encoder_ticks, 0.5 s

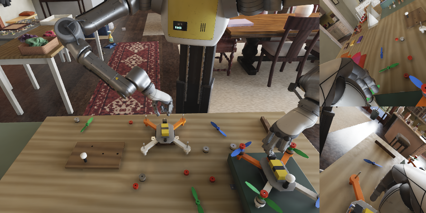R joints 62 47 -101 110 -91 28 132, 342 -53 943, 3 0 -100, -36 93 -1, 18, tips 15 27 134, 16 75 135, 6 47 79, -11 43 71. L joints 61 94 -106 122 37 -9 39, 496 396 1039, 1 0 -100, -77 64 -1, 31, tips 15 -27 134, 25 -74 135, 7 -74 135, -11 -44 71. Torso joints 917. Base. Camera 1029 220 1532, -74 -31 -59, -37 93 -3
2755,2588,899,3300,1012,2364,3545,18,15,27,134,16,75,135,6,47,79,-11,43,71,2740,3117,847,3440,2474,1945,2487,31,15,-27,134,25,-74,135,7,-74,135,-11,-44,71,917,0,0,2048

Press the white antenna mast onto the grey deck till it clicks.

2755,2613,912,3297,1067,2380,3484,18,14,26,134,17,74,135,6,47,80,-11,43,71,2739,3117,847,3440,2473,1945,2487,30,14,-27,134,25,-73,135,7,-75,135,-11,-44,70,917,0,0,2048
